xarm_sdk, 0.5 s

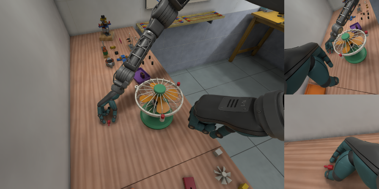R 619 -45 17, 13 67 -73, 98 -19 0, 15, tips 15 25 125, 16 67 126, 6 43 74, -10 40 66. L 386 213 269, 0 1 -100, -53 85 1, 18, tips 15 -23 125, 15 -70 125, 6 -43 74, -10 -40 66. Base. Camera 568 296 560, -21 -61 -76, -94 34 -1
right.set_servo_cartesian([619.5, -44.6, 16.7, -179.7, -43.2, 78.9])
right.set_gripper_position(133)
right.move_thumb(14.9, 25.4, 124.7)
right.move_index(15.5, 67.4, 125.8)
right.move_middle(6.5, 43.4, 74.1)
right.move_ring(-9.9, 40.3, 66.1)
left.set_servo_cartesian([385.6, 212.6, 268.5, 179.6, -0.1, -148.3])
left.set_gripper_position(161)
left.move_thumb(14.8, -23.4, 124.7)
left.move_index(15.0, -70.2, 125.2)
left.move_middle(6.4, -42.9, 73.6)
left.move_ring(-10.2, -40.4, 66.1)
base.move(0.0, 0.0, 0.0)

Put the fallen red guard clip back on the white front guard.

right.set_servo_cartesian([620.1, -45.0, 13.2, -179.7, -43.1, 78.9])
right.set_gripper_position(56)
right.move_thumb(15.3, 31.4, 124.7)
right.move_index(15.5, 61.4, 125.8)
right.move_middle(6.4, 43.4, 74.2)
right.move_ring(-9.9, 40.6, 66.5)
left.set_servo_cartesian([385.9, 212.7, 268.7, 179.6, 0.0, -148.3])
left.set_gripper_position(159)
left.move_thumb(14.6, -23.4, 124.7)
left.move_index(14.8, -69.7, 125.1)
left.move_middle(6.3, -43.2, 73.1)
left.move_ring(-10.2, -40.2, 65.5)
base.move(0.0, 0.1, 0.0)
